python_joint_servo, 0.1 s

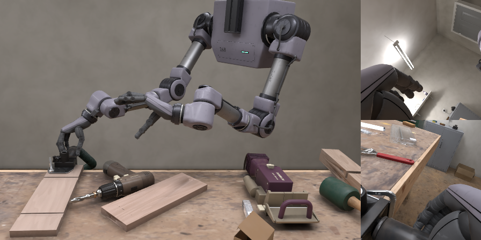R joints 33 -7 53 -19 -47 48, 697 -201 33, 18 27 -94, 84 -54 1, 31, tips 17 21 125, 22 66 126, 5 69 126, -13 70 121, -32 66 109. L joints 12 -2 107 65 -50 -72, 609 84 228, 72 -44 -53, -23 57 -79, 96, tips 15 12 123, 26 -105 124, 5 -106 125, -16 -106 122, -40 -102 103. Torso joints 590. Base. Camera 1070 914 511, -60 -75 -28, -79 61 6
right.servo_j([0.583, -0.129, 0.930, -0.324, -0.824, 0.846])
right.gripper.move(0.031)
right.move_thumb(0.017, 0.021, 0.125)
right.move_index(0.022, 0.066, 0.126)
right.move_middle(0.005, 0.069, 0.126)
right.move_ring(-0.013, 0.070, 0.121)
right.move_little(-0.032, 0.066, 0.109)
left.servo_j([0.203, -0.036, 1.867, 1.139, -0.867, -1.264])
left.gripper.move(0.096)
left.move_thumb(0.015, 0.012, 0.123)
left.move_index(0.026, -0.105, 0.124)
left.move_middle(0.005, -0.106, 0.125)
left.move_ring(-0.016, -0.106, 0.122)
left.move_little(-0.040, -0.102, 0.103)
torso.move(0.590)
base.move(0.000, 0.000, 0.000)

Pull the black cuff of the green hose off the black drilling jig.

right.servo_j([0.566, -0.110, 0.949, -0.321, -0.842, 0.825])
right.gripper.move(0.016)
right.move_thumb(0.025, 0.084, 0.087)
right.move_index(0.019, 0.033, 0.110)
right.move_middle(0.005, 0.049, 0.118)
right.move_ring(-0.012, 0.062, 0.119)
right.move_little(-0.032, 0.063, 0.108)
left.servo_j([0.203, -0.036, 1.866, 1.139, -0.867, -1.265])
